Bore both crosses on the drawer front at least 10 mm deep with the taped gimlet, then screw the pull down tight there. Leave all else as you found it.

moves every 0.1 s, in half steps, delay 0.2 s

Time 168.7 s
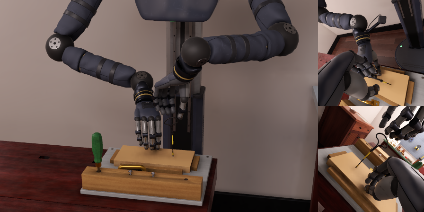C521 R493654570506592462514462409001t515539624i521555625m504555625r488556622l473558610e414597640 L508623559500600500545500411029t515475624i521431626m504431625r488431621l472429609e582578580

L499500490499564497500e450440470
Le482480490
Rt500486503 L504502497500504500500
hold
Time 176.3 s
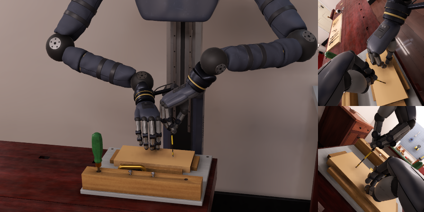C521 R493654570506592462514462409001t515539623i521555625m504555625r488556622l473558610e414597640 L508635561501600500600499501000t512452621i520452624m502451624r487453621l472451609e600586593

Rt501489503 L491502500499392502500i498521489
L490502497499386502500t510470482
L491502495498384499500i498521488m503512493
L490502492498382499500i498521488
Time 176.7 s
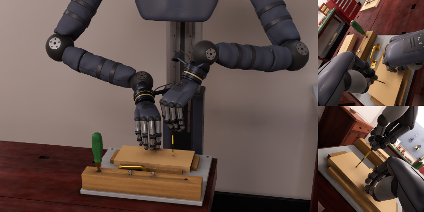C521 R493654570506592462514462409001t515540624i521555625m504555625r488556622l473558610e414597641 L506635562500600501571500571000t512452621i521453624m502452624r487454621l472451609e599597606

Rt501489503 L490502492498382499500
L492500493498398499500t505477488i498514493m501508496
L496500495499446497500t501494498i499503499m500502499
L497500496499488497500t499501500i500499500m500499500r500498500l500499500
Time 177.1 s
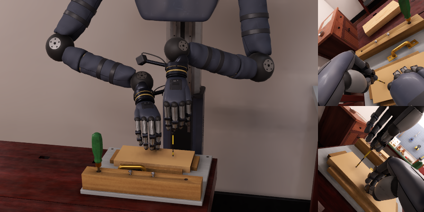C521 R493654570506592462514462409000t515540624i521555625m504555625r488556622l473558610e414597641 L504635561499600500493500600000t513452621i521453624m504451624r488455621l472451609e576610619

L502494496501508498500t500502500i500498500m500498500r500497500l500497500
Rt500488503 L504484497500518500500t501503500i500497500m499497500r500495500l500496500
L502468496500530500500t501506501i500495500m499493500r500492500l499494500
L500456500500542500500t502518501i499484499m499484499r500482501l499484501e541486472
